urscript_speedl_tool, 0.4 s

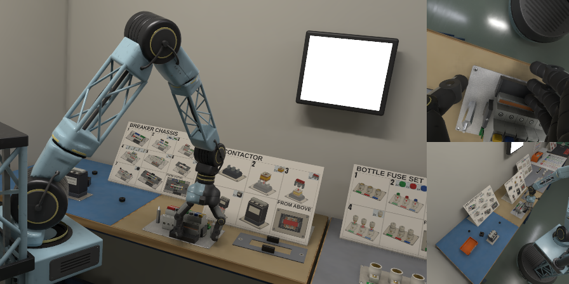R 14 633 1316, -5 99 -11, -99 -4 10, 95, tips 0 -60 176, 30 58 178, 0 58 179, -30 60 178. Base. Camera 680, 2 23 97, 99 -11 0

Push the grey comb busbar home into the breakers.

speedl(in_tool([0.012, 0.003, 0.000, 0.00, 0.00, 0.00]), a=5)
rq_move(75)
set_thumb([0.000, -0.019, 0.000])
set_index([0.000, 0.019, 0.000])
set_middle([0.000, 0.019, 0.000])
set_ring([0.000, 0.018, 0.000])
set_base([0.000, 0.000, 0.000])
